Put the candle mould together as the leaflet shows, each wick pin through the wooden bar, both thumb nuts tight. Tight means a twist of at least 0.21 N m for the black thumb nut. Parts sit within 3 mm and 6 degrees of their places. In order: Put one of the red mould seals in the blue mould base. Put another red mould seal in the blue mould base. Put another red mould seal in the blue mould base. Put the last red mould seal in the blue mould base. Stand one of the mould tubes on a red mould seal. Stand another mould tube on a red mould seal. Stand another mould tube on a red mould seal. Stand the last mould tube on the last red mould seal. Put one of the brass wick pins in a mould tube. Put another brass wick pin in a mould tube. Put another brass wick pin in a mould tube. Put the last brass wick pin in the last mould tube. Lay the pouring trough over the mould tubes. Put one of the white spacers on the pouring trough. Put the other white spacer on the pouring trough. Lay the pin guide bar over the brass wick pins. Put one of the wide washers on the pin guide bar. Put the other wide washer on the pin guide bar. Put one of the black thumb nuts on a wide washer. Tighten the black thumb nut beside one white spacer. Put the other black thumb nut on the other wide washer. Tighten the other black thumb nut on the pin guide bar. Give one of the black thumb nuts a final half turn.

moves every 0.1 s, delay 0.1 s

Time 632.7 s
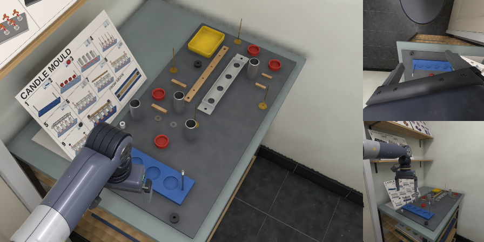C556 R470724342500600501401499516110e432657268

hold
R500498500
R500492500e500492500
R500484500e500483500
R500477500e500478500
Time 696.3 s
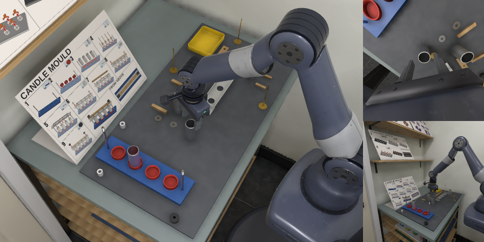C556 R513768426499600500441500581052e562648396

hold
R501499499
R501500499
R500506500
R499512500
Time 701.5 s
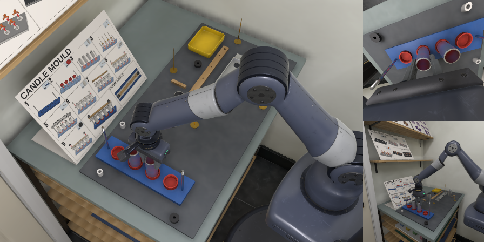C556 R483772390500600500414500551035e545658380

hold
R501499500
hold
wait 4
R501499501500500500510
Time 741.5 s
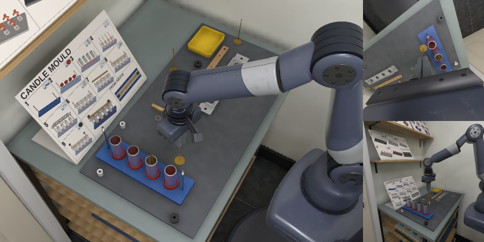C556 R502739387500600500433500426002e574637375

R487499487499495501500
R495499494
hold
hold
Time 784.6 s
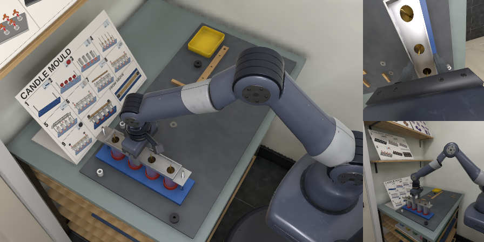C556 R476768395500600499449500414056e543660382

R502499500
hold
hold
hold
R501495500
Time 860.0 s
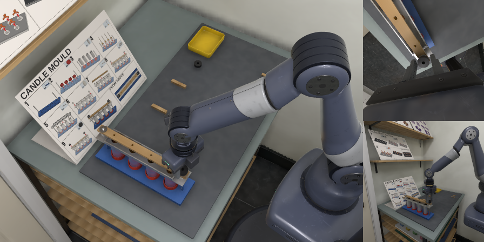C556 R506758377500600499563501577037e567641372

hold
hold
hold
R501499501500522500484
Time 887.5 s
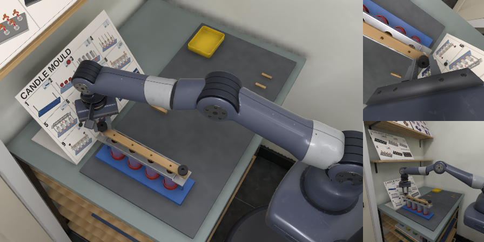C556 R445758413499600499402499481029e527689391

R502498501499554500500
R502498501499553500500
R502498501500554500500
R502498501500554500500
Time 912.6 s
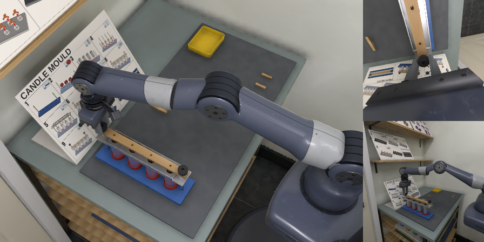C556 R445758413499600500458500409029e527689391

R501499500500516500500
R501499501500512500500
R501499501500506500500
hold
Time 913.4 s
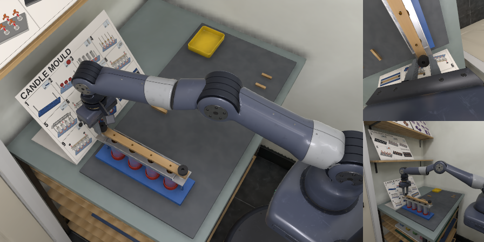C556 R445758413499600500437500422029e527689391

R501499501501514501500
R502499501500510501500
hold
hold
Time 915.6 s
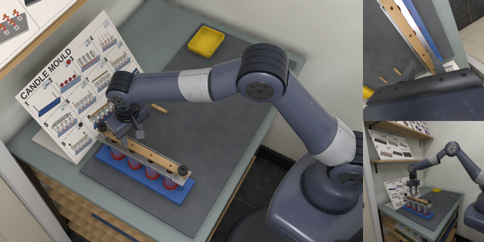C556 R472752397499600500429499430042e545658382

R546502474500496500500
R546501474499496499500
R545501475499496499500
R542501476500496499500
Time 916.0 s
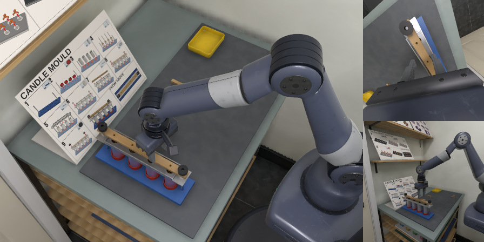C556 R491753386499600500433500425042e558646377

R538501479500496499500
R528501484
R518501490499499500500
R509500496499499500500
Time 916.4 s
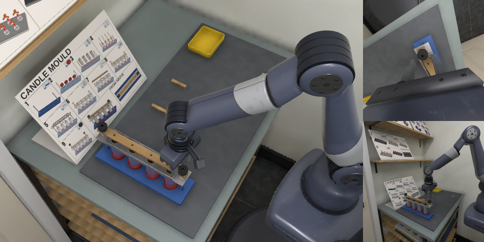C556 R505753378500600500437500423042e568640373

hold
hold
hold
hold
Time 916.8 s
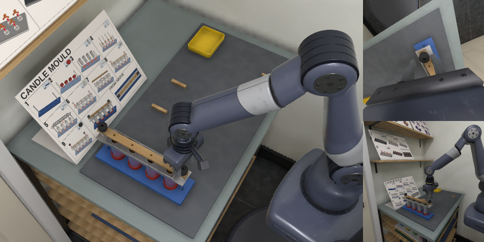C556 R507754377500600499437499422042e569639372

R500505500
R500511499
R500513499
R501511500
R501506501
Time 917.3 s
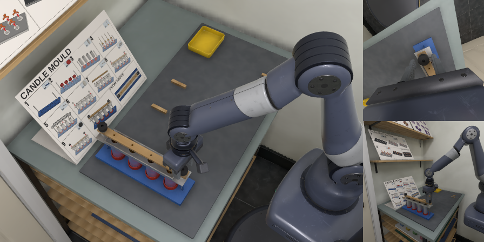C556 R506757377500600499437500422042e567641372

hold
hold
hold
R501500500500512500479
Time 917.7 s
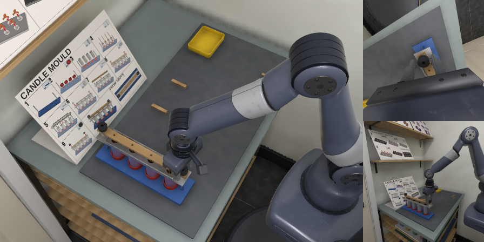C556 R506759377500600499437500422042e566641372

R501500500500524500500
R501500500500528500500
R501499501500529500500
R501499500500528500500
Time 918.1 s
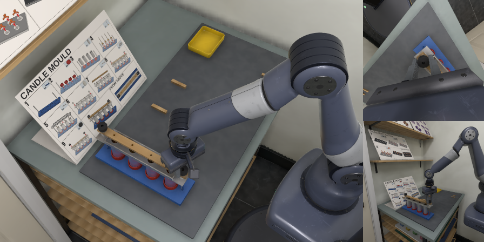C556 R506759377500600499415500447028e566641372

R501499500500528500500
R501499500500529500500
R501499500500529500490
R501499500501528500500
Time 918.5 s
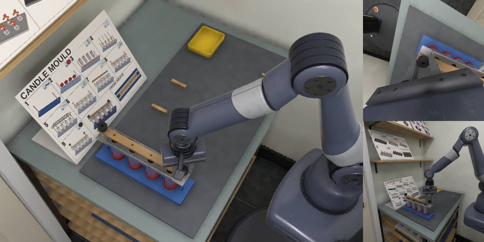C556 R506759377500600499401500487028e566641372

R501499500501529500500
R501499500500529500500
R501499500500528500500
R501499500500528500500
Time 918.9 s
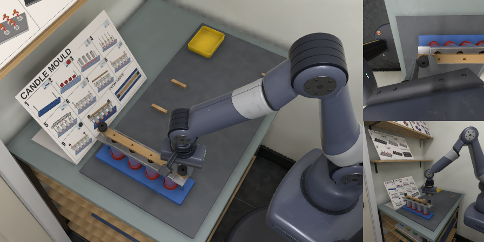C556 R507759377500600500404500529028e566641372

R501499500500524500510
R500499500500495500509
R501499501500464500500
R501500501500449500500
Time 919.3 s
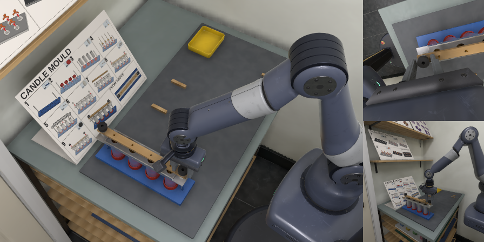C556 R506759377500600500407500537037e566641372

R501500501500447500500
R501499500500447500500
R501499500499446500500
R501499500499447500500
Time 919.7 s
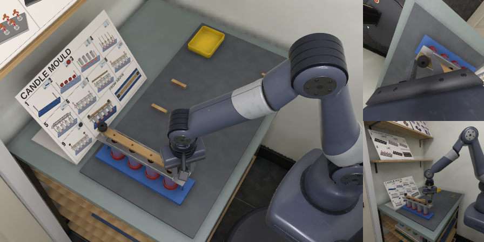C556 R506759377500600500409500459037e566641372

R501500501500447500500
R501500501500447500500
R501499500500452500484
R501499500500481500500
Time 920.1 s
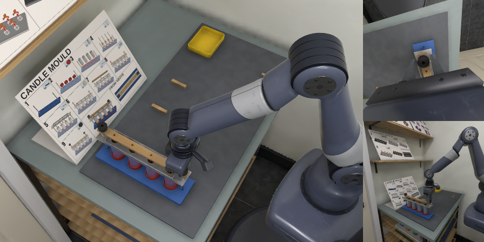C556 R506759377500600500464500407036e566641372

R502499500500512500500
R502500501500527500500
R502500501500530500500
R502500501500531500500
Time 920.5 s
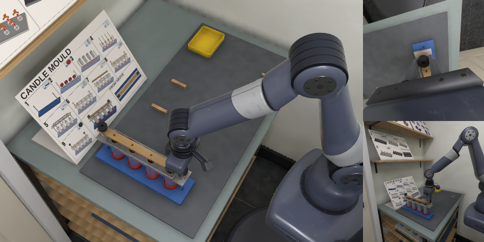C556 R506759377500600500451500413029e566641372

R502500500500529500490
R501500500500521500500
R501500500500514500500
R501500500500511500500
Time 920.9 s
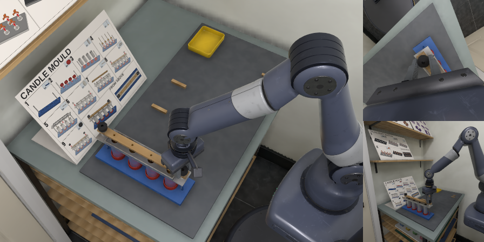C556 R506759377500600499423500436029e566641372

R501499500500511500500
R501499500500510500500
R501499500500510500500
R501499500500510500500
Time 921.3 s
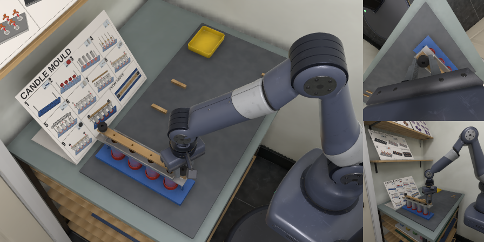C556 R506759377500600499414500449029e566641372

R501499500500510500500
R501499500500510500500
R501499500500510500500
R501499500500510500500
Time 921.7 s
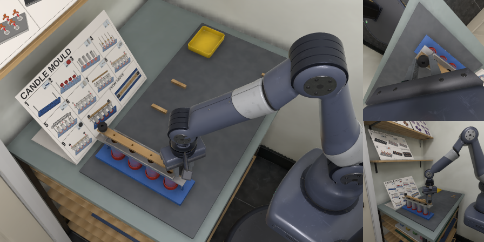C556 R506759377500600499408500462029e566641372

R501499500500512500500
R501499500500519500500
R501499500500526500500
R501499500500529500500
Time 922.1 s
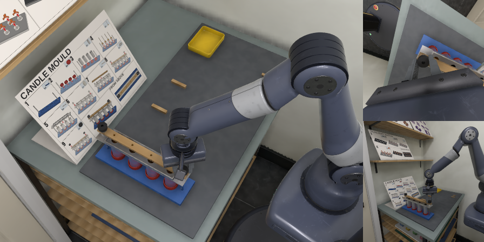C556 R506759377500600499401500484029e566641372

R501499500500528500500
R501499500500522500500
R501499500500515500500
R501499500500511500500
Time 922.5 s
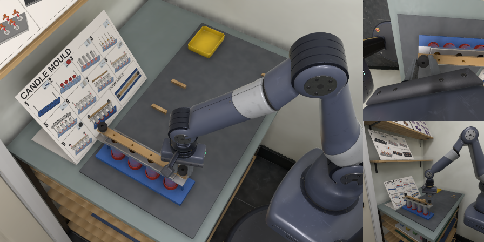C556 R507759377500600499402500520029e566641373

R501499500500510500500
R500499500500510500500
R500499500500511500500
R500499500500518500500
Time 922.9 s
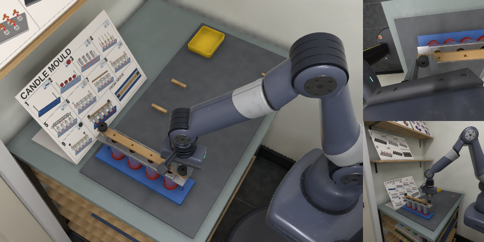C556 R507759377500600499406500534029e566641372

R500499500500524500500
R500499500500518500500
hold
hold
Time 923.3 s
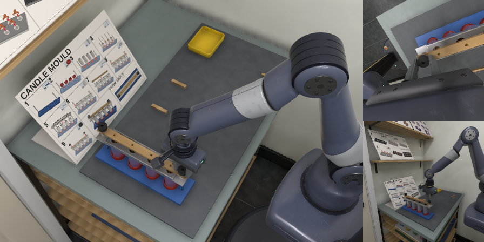C556 R507759377500600499418500557029e566641372

hold
R500499500500510500500
R500499500500519500500
R500499500500522500500
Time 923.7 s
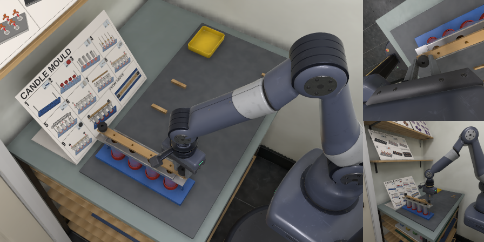C556 R507759377500600499423500564029e566641372

R500499501500523500500
R501499501500523500500
R501499501500521500500
R501499501500514500500
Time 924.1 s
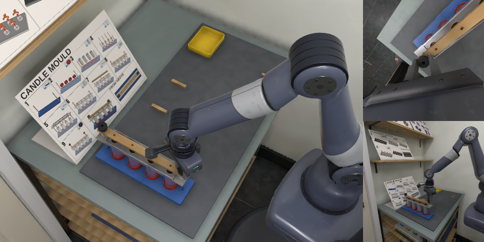C556 R506759377500600499447501585029e566641372

hold
hold
R501500501500502500510
hold
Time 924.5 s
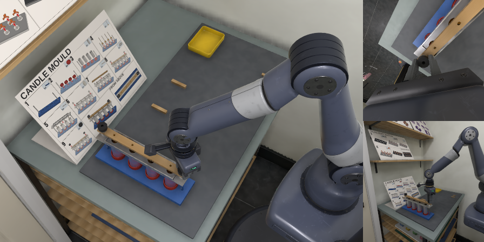C556 R506759377500600499454501589029e566641372

hold
R501499500
hold
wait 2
R501492501
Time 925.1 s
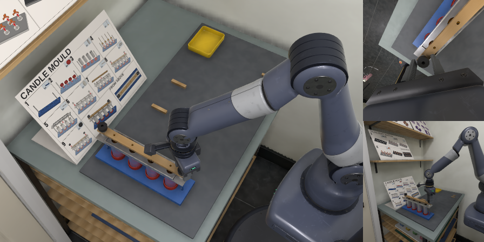C556 R506759377500600499456501590039e566641372

R501483501
R501473500
R501466500
R501465500
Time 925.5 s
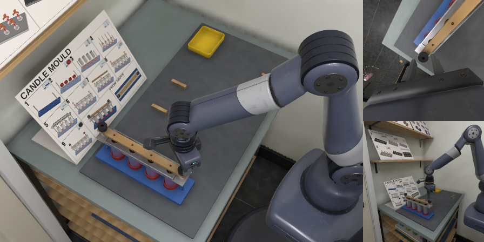C556 R506751377500600499456501590039e570639372

R502468501
R501476501
R501485501
R500493500
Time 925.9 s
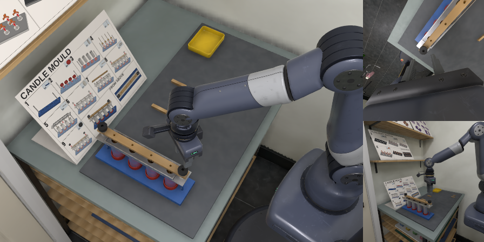C556 R507739377500600499456501590039e577636372

hold
hold
hold
hold
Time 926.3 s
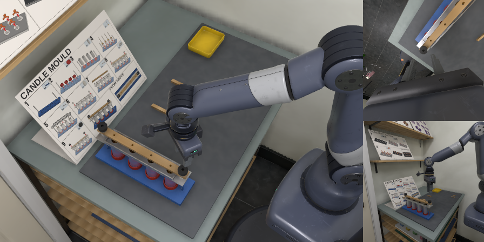C556 R506738377500600499456501590039e578636372

hold
hold
hold
hold
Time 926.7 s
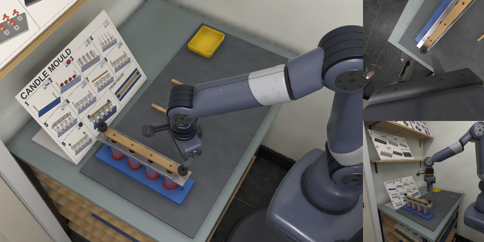C556 R506738377500600499456501590039e578636371

hold
hold
hold
hold
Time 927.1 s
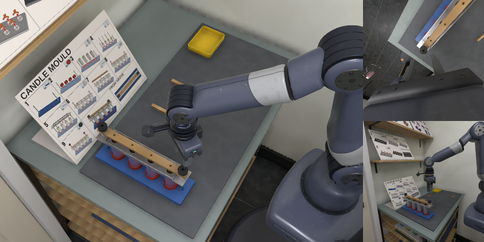C556 R506738377500600499456501590039e578636372

done
